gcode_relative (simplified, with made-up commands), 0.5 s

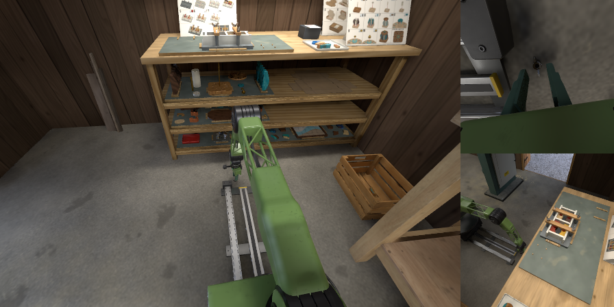R 958 -5 36, 0 0 -100, 98 18 0, 34. Base. Camera 23 182 1149, 73 -11 -67, -15 -99 0

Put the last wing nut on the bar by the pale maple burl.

G91 G1 X-0.4 Y0.0 Z-31.6 A0.0 B0.1 C-2.3 S33.9
